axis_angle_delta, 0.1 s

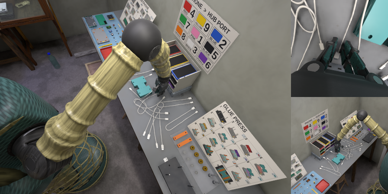R 751 -331 19, 4 -2 -100, 41 91 0, 22. Base. Camera 191 -501 943, 44 21 -87, 59 -80 10

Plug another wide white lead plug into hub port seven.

position: -0.1 0.0 -0.2; rotation: -0.83 0.39 0.41 0.2; gripper: 2.2
base: 0.0 0.0 0.0
